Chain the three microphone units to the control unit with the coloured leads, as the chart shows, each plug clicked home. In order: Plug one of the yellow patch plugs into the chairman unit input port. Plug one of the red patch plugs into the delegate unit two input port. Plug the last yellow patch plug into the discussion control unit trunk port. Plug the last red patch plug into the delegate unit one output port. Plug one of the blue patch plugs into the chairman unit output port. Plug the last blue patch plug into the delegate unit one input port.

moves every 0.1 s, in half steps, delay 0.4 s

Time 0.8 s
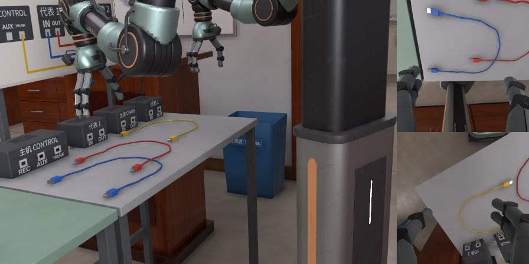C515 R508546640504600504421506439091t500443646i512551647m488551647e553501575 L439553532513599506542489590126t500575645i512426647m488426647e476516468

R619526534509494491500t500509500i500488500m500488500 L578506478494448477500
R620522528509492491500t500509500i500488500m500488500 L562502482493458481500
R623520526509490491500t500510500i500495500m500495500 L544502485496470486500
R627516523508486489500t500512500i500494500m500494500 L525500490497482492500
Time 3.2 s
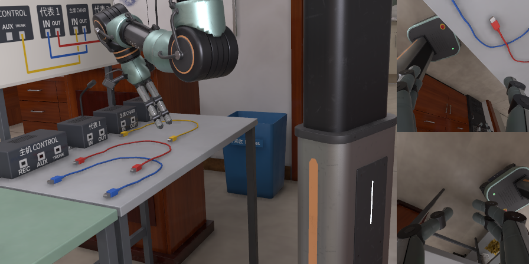C515 R597576612496600500506500400030t500476645i512523647m488523647e650478565 L470558524532593516470494595126t500575645i512426647m488426647e500517453

R501496496 L499498496
hold
R499496496 L499498496
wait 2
L499498496
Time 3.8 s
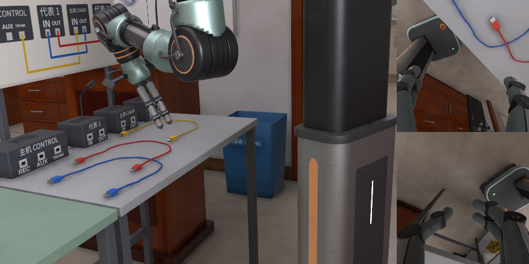C515 R597576612496600500506500400030t500476645i512523647m488523647e650478565 L470558524532593516470494595126t500575645i512426647m488426647e500517453

R500486498e500490500 L499488496e497488496
R500470498e500472500 L500470498e498472498
R500456498e500458502 L500456498e498460500
R499452496e500454502 L500454498e498458500
R499460496e497464496 L500462498e498458498
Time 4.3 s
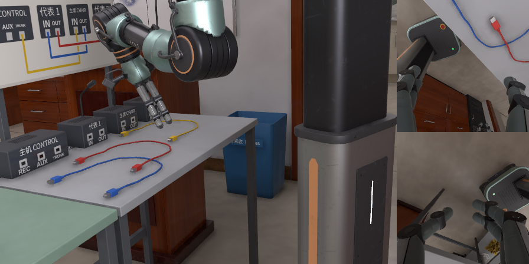C515 R597576612496600500506500400030t500476645i512523647m488523647e650478565 L470558524532593516470494595126t500575645i512426647m488426647e500517453

R500474498e497478494 L500476498e498470498
R500490498
hold
hold
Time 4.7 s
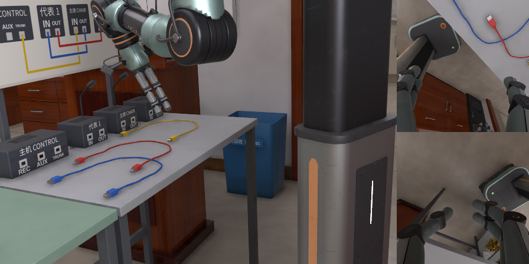C515 R597567612496600500506500400030t500476645i512523647m488523647e650470566 L470549524532593516470494595126t500575645i512426647m488426647e500510453

hold
hold
B500499502
B500498506
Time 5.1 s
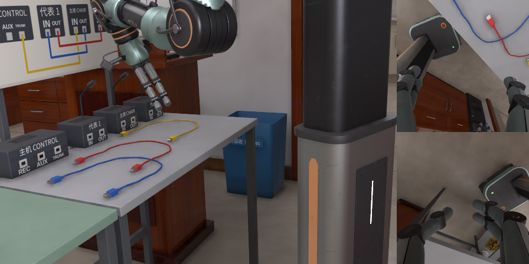C515 R597565612496600500506500400030t500476645i512523647m488523647e650467565 L470548524532593516470494595126t500575645i512426647m488426647e500506453

B501495514
B501492521
B501489529
B502486536
B503483543
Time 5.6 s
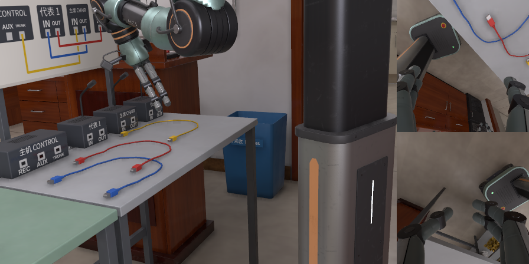C515 R596565612496600500507500400030t500476645i512523647m488523647e650467566 L470548524532593517469494595126t500575645i512426647m488426647e501506453

B503481549
B503480555
B504477561
B504475566
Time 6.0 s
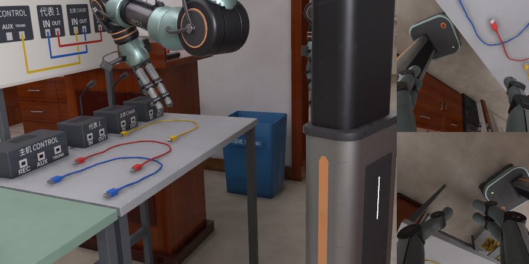C515 R587565620496600499516500401030t500476645i512523647m488523647e644467581 L471548520530593520460494592126t500575645i512426647m488426647e509506452

B504474570
B505472577
B505471578
B506469582
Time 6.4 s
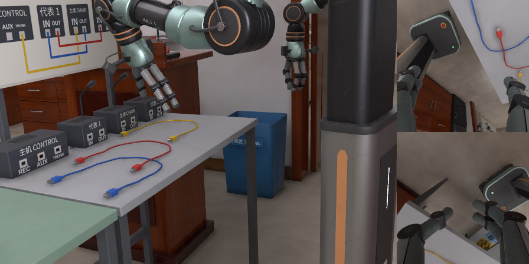C515 R573565630496600499530500405030t500476645i512523647m488523647e636467598 L472548514527593524448494585126t500575645i512426647m488426647e518506452

B506469584
B506468586
B506468586
B506468586
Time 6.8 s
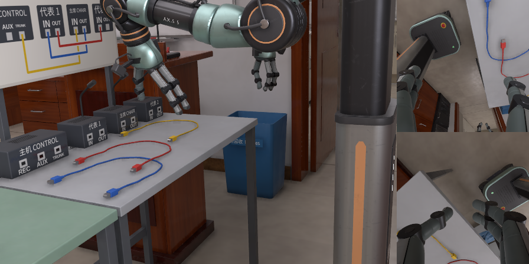C515 R546565641496600498553500415030t500476645i512523647m488523647e612467629 L476548504520593530429494570126t500575645i512426647m488426647e538506457

B506468587
L500498498502500500500 B505469585
B506468585
L501500496 B506469582
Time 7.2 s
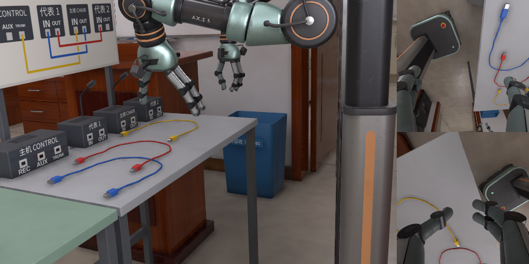C515 R516565646497600497572500431030t500476645i512523647m488523647e582467651 L483548496512593534413494549126t500575645i512426647m488426647e555506466

L502500498 B505470580
B505472575
B505474570
B504475567
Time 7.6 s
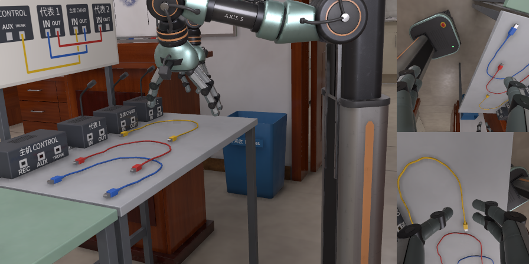C515 R486565643498600496587500451030t500476645i512523647m488523647e550467664 L491547490503593537404493526126t500575645i512426647m488426647e568506477

B503477563
B503479555
B503482549
B503484543
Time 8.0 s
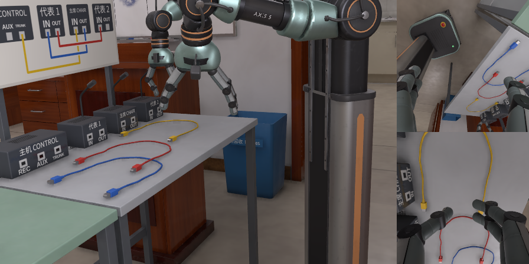C515 R464565637499600496595500468030t500476645i512523647m488523647e527467668 L498547487497593537401493508126t500575645i512426647m488426647e575506487

B502487535
B501489529
B501492521
B501495514
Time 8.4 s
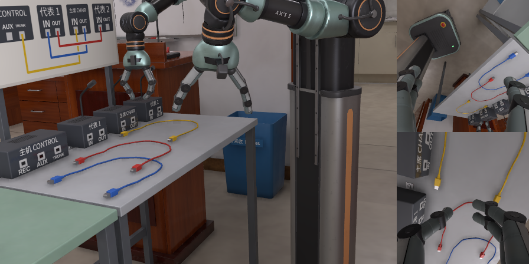C515 R446565627499600496599500485030t500476645i512523647m488523647e503467669 L505547485490593535401493491126t500575645i512426647m488426647e581506498

B500498507
hold
hold
hold
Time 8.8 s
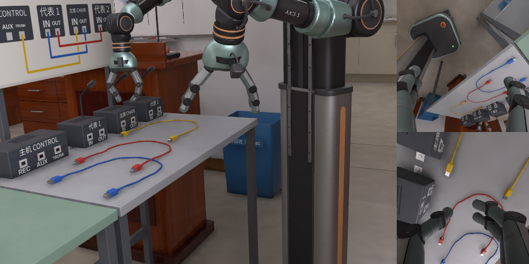C515 R436565620500600496600500494030t500476645i512523647m488523647e489467667 L509548484487593534402493482126t500575645i512426647m488426647e583506504

hold
hold
R500510512
R496526525
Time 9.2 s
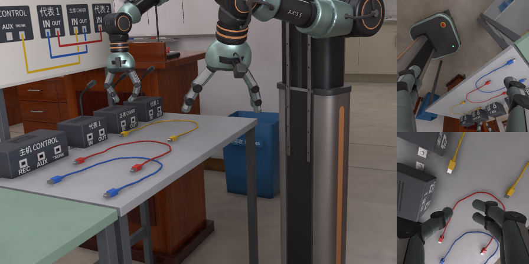C515 R436565619500600496600500495030t500476645i512523647m488523647e488467667 L509548484487593534402493481126t500575645i512426647m488426647e584506505

R493546544
R489560560
R488568567
R488566565
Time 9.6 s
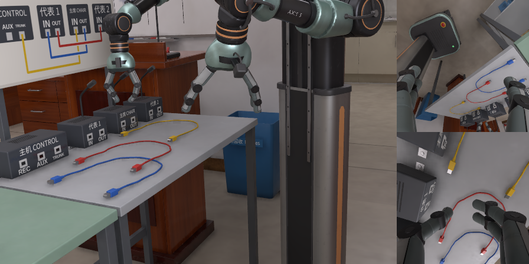C515 R436567621500600496600500495030t500476645i512523647m488523647e489468666 L509548484487593534402493481126t500575645i512426647m488426647e583506505

R493552548
R496534529
R500518512
hold
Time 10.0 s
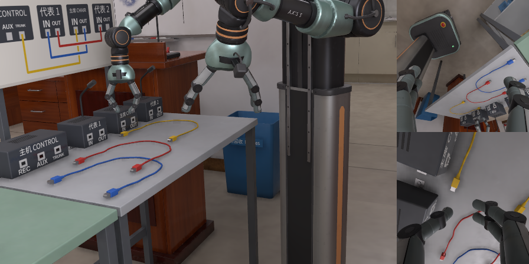C515 R433578631500600495600500495030t500476645i512523647m488523647e492474663 L509547484487593534402493481126t500575645i512426647m488426647e583506505

hold
hold
R500512502
R497530505
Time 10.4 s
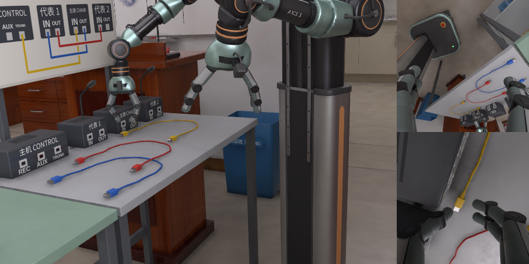C515 R432587639500600495600500495030t500476645i512523647m488523647e492479659 L509547484487593534402493481126t500575645i512426647m488426647e583506505

R496542503
R498544502
R502536500
R502524500
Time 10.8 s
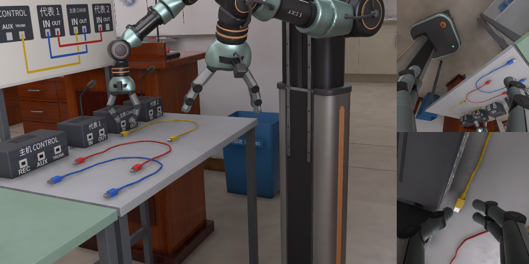C515 R432589639500600495600500495030t500476645i512523647m488523647e492482656 L509547484487593534402493481126t500575645i512426647m488426647e583506505

hold
R502500500
hold
hold
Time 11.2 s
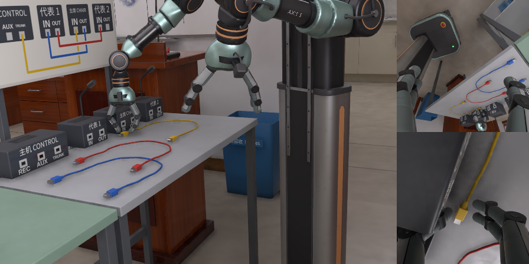C515 R431597639500600495600500495030t500476645i512523647m488523647e492487651 L509548484487593534402493481126t500575645i512426647m488426647e583506505

R502500500t500504500i500497500m500496500
R502502500i500496500m500495500
Rt500504500
Rt500504500i500496500m500495500
Rt500504500i500496500m500495500
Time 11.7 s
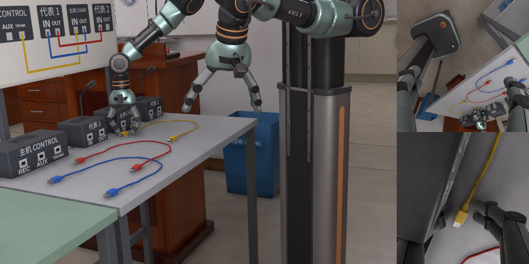C515 R431598640500600496600500495030t500476645i512523646m488523647e491488649 L509548484487593534402493481126t500575645i512426647m488426647e583506505

Rt500504500m500495500
Rt500504500i500496501m500495500
Rt500504500m500495500
Rt500504500i500496500m500495500
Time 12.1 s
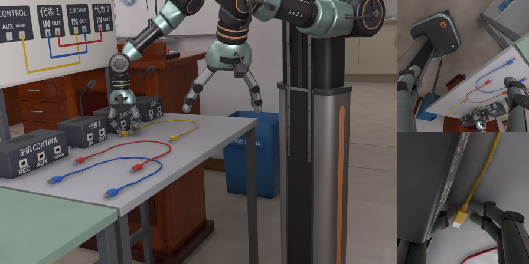C515 R431598639500600496600500495019t500481645i512519646m488517647e491488649 L509548484487593534402493481126t500575645i512426647m488426647e583506505

Rt500499500i500495500m500499500
Ri500495500
Rt500506498i500496499m500494498
Rt500520492i500488495m500485494
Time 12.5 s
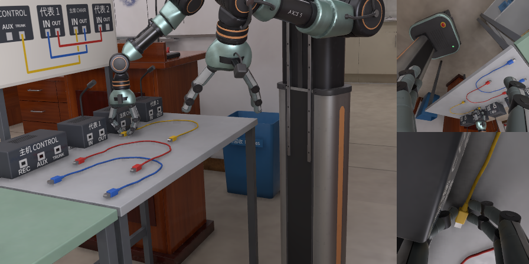C515 R431598639500600496600500495013t500484646i512516647m488513647e491488649 L509548484487593534402493481126t500575645i512426647m488426647e583506505

R502500500t500530484i500480490m500477488
R510492497500502500500t500531482i500477489m500474487
R519478491500508500500t500530482
R532464485500526500500
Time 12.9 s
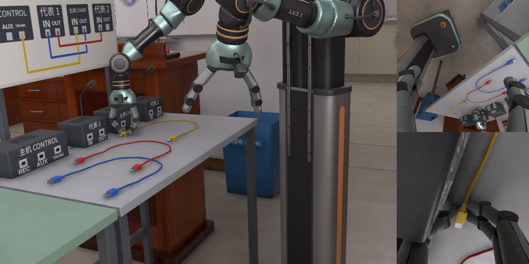C515 R431598640500600496600500495010t500485645i512514646m488511647e491488649 L509548484487593534402493481126t500575645i512426647m488426647e583506505

R548458481502546498500
R552466482499564496500m500473486
R547476487499578494500
R539486492499588494500
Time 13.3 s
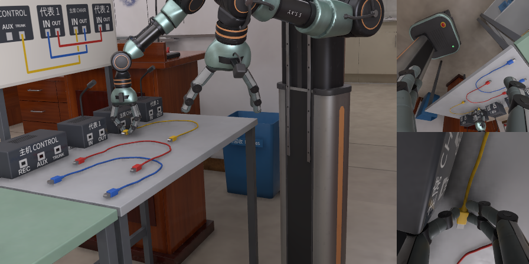C515 R433596638500600496600500490007t500488644i512512646m488512647e493487651 L509548484487593534402493481126t500575645i512426647m488426647e583506505

R530492497497590494500
R523494505497590494500
R517496507495586495500
R512498510495586495500
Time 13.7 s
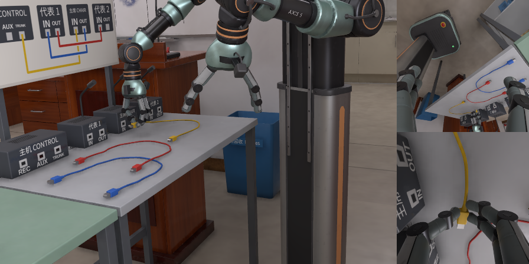C515 R444589635501600496579497438007t500488644i512512646m488512647e499479660 L509547484487593534402493481126t500575645i512426647m488426647e583506505

R506500515495586497500
R499502518493588497500
R491504520494584499500
R477508522496570499500
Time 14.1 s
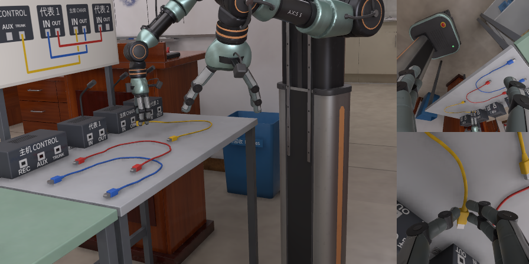C515 R448589636501600492526492404007t500488644i512512646m488512647e501476663 L509547484487593534402493481126t500575645i512426647m488426647e583506505

R465510526496554499500
R465508520498530500500
R474506514500514502500
R489502506
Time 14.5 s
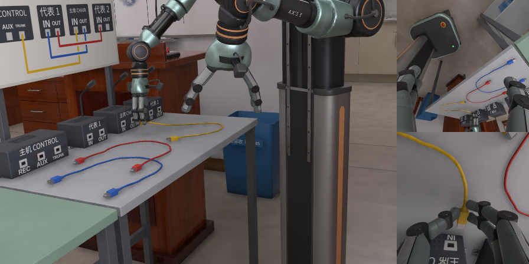C515 R445590641497599489468489406007t500488644i512512646m488512647e500475664 L509547484487593534402493481126t500575645i512426647m488426647e583506505

R498498502500500500500
hold
R502498500
hold
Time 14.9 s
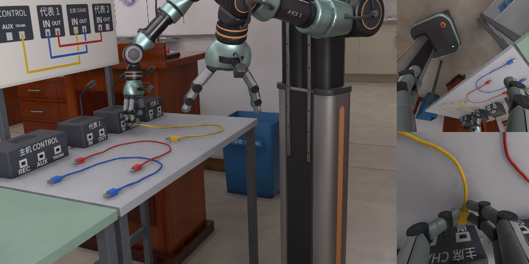C515 R439592644495599489454488412007t500488644i512513646m488512647e497477662 L509548484487593534402493481126t500575645i512426647m488426647e583506505

R502498500500494502500
R502498502501486506500
R502498502503478508500
R504498501503474508500
R504498501501476508500
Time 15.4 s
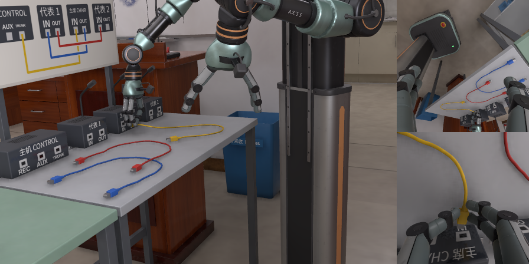C515 R439592644496599489455488412007t500488644i512513646m488512647e497478662 L509547484487593534402493481126t500575645i512426647m488426647e583506505

R502498502501482506500
hold
R502498500
hold
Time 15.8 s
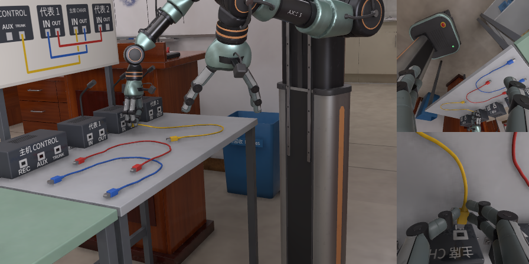C515 R439592644492599489470487405007t500488644i512513646m488512647e498477662 L509547484487593534402493481126t500575645i512426647m488426647e583506505

hold
R500498500
R496498503
R494498503498498500500
R495498505
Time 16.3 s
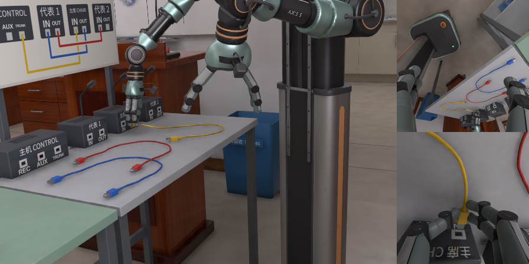C515 R439592645491599489476487404007t500488644i512513646m488512647e498477662 L509547484487593534402493481126t500575645i512426647m488426647e583506505

R493498505
R492496503
R492496503
R493498505
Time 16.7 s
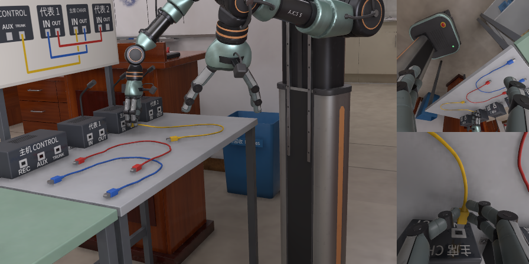C515 R438592645491599488477486404007t500488644i512513646m488512647e498477662 L509547484487593534402493481126t500575645i512426647m488426647e583506505

R493498505
R492498503
R490498503
R489498506
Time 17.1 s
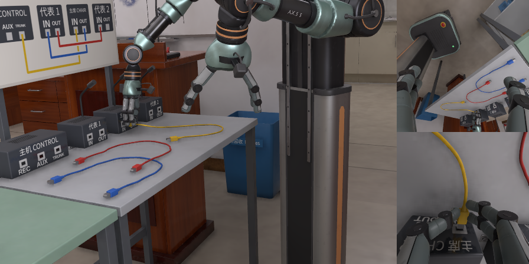C515 R436592647491599488477486404007t500488644i512513646m488512647e496477662 L509547484487593534402493481126t500575645i512426647m488426647e583506505

R487498506
R487498506
R485498508
R483498509
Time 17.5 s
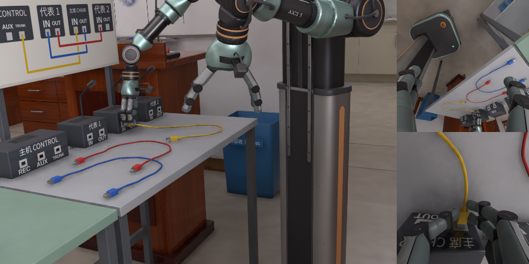C515 R434592647492599488477486404007t500488644i512513646m488512647e495478661 L509547484487593534402493481126t500575645i512426647m488426647e583506505

R479498509
R475498510
R479498509
hold
